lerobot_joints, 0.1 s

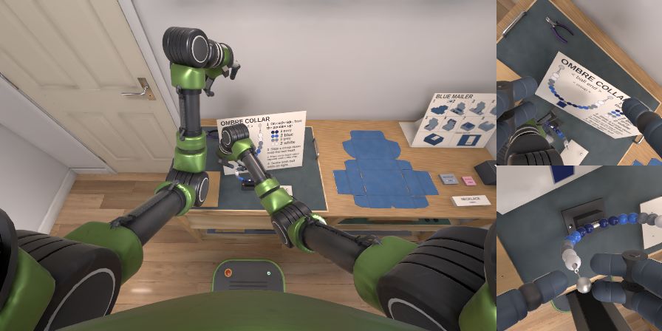R joints -31 24 76 18 -83 132, 541 59 981, -5 -26 -96, -17 -95 27, 16, tips 0 -17 129, 12 17 131, -12 16 131. L joints -11 37 113 20 -97 141, 665 97 1329, 41 7 -91, 56 -81 18, 72, tips 0 45 145, 12 -43 147, -12 -44 146. Torso joints 780. Base. Camera 102 2 1769, 50 0 -87, 1 -100 0
{"right_j1.pos": -30.7, "right_j2.pos": 24.0, "right_j3.pos": 75.9, "right_j4.pos": 18.3, "right_j5.pos": -83.4, "right_j6.pos": 131.6, "right_grip.pos": 13, "right_thumb_x.pos": 0.0, "right_thumb_y.pos": -17.0, "right_thumb_z.pos": 129.1, "right_index_x.pos": 11.5, "right_index_y.pos": 16.7, "right_index_z.pos": 130.9, "right_middle_x.pos": -11.5, "right_middle_y.pos": 16.5, "right_middle_z.pos": 130.5, "left_j1.pos": -10.6, "left_j2.pos": 36.6, "left_j3.pos": 113.3, "left_j4.pos": 19.6, "left_j5.pos": -97.3, "left_j6.pos": 140.7, "left_grip.pos": 57, "left_thumb_x.pos": 0.0, "left_thumb_y.pos": 45.5, "left_thumb_z.pos": 145.1, "left_index_x.pos": 11.5, "left_index_y.pos": -43.1, "left_index_z.pos": 146.6, "left_middle_x.pos": -11.5, "left_middle_y.pos": -44.0, "left_middle_z.pos": 146.4, "t1.pos": 780.1, "forward.pos": 0.0, "left.pos": 0.0, "turn_left.pos": 0.0}

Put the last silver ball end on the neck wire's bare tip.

{"right_j1.pos": -30.7, "right_j2.pos": 24.0, "right_j3.pos": 75.9, "right_j4.pos": 18.3, "right_j5.pos": -83.4, "right_j6.pos": 131.5, "right_grip.pos": 14, "right_thumb_x.pos": 0.0, "right_thumb_y.pos": -18.0, "right_thumb_z.pos": 129.1, "right_index_x.pos": 11.5, "right_index_y.pos": 17.9, "right_index_z.pos": 130.9, "right_middle_x.pos": -11.5, "right_middle_y.pos": 18.0, "right_middle_z.pos": 130.7, "left_j1.pos": -10.6, "left_j2.pos": 36.6, "left_j3.pos": 113.2, "left_j4.pos": 19.6, "left_j5.pos": -97.2, "left_j6.pos": 140.7, "left_grip.pos": 57, "left_thumb_x.pos": 0.0, "left_thumb_y.pos": 45.2, "left_thumb_z.pos": 145.1, "left_index_x.pos": 11.5, "left_index_y.pos": -43.0, "left_index_z.pos": 146.6, "left_middle_x.pos": -11.5, "left_middle_y.pos": -43.8, "left_middle_z.pos": 146.4, "t1.pos": 780.1, "forward.pos": 0.0, "left.pos": -0.1, "turn_left.pos": 0.0}
